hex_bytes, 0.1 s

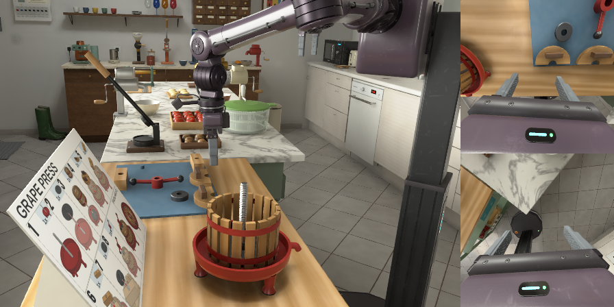R 312 105 1650, 0 100 0, 57 0 82, 110. L -37 336 1015, 5 100 0, -8 0 100, 78. Base. Camera 500, 1 31 95, 100 -3 0

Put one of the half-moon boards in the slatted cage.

80680280280080080000084D8D78A57FA80A79A49D800800800
